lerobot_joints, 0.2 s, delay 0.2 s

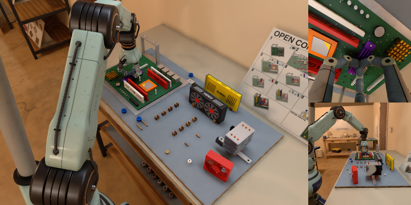R joints -43 36 80 -8 56 -43, 410 396 38, 1 1 -100, -1 100 1, 2, tips 0 -9 130, 8 4 130, -8 4 130. Torso joints 209. Base. Camera -29 -344 726, 42 56 -71, 78 -63 -4
{"j1.pos": -43.0, "j2.pos": 36.1, "j3.pos": 79.7, "j4.pos": -8.4, "j5.pos": 56.3, "j6.pos": -43.2, "grip.pos": 1, "thumb_x.pos": 0.0, "thumb_y.pos": -9.0, "thumb_z.pos": 130.3, "index_x.pos": 7.7, "index_y.pos": 4.4, "index_z.pos": 130.3, "middle_x.pos": -7.6, "middle_y.pos": 4.5, "middle_z.pos": 130.5, "t1.pos": 208.6, "forward.pos": 0.0, "left.pos": 0.0, "turn_left.pos": 0.0}

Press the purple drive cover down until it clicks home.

{"j1.pos": -43.0, "j2.pos": 35.9, "j3.pos": 80.0, "j4.pos": -8.4, "j5.pos": 56.1, "j6.pos": -43.2, "grip.pos": 10, "thumb_x.pos": 0.0, "thumb_y.pos": -14.8, "thumb_z.pos": 136.3, "index_x.pos": 12.7, "index_y.pos": 7.3, "index_z.pos": 135.4, "middle_x.pos": -13.8, "middle_y.pos": 8.0, "middle_z.pos": 136.4, "t1.pos": 208.2, "forward.pos": 0.0, "left.pos": -0.1, "turn_left.pos": 0.0}
